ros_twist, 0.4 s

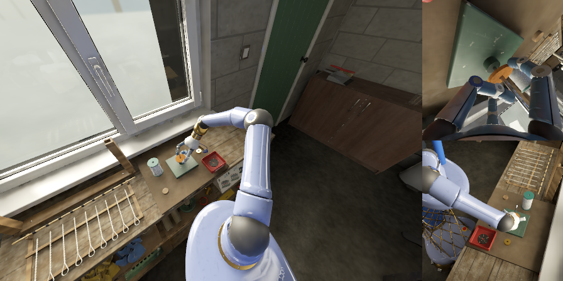R 535 119 66, -17 60 -78, -21 75 62, 55, tips 0 28 102, 34 19 147, -34 19 147. Base. Camera 16 125 743, 64 -22 -73, -32 -95 0

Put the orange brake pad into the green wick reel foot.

twist: {linear: {x: 0.000, y: 0.001, z: -0.047}, angular: {x: 0.00, y: 0.00, z: 0.00}}
gripper: {position: 0.040}
thumb: {thumb_x: 0.000, thumb_y: 0.000, thumb_z: 0.000}
index: {index_x: 0.000, index_y: 0.000, index_z: 0.000}
middle: {middle_x: 0.000, middle_y: 0.000, middle_z: 0.000}
cmd_vel: {linear: {x: 0.000, y: 0.000}, angular: {z: 0.000}}
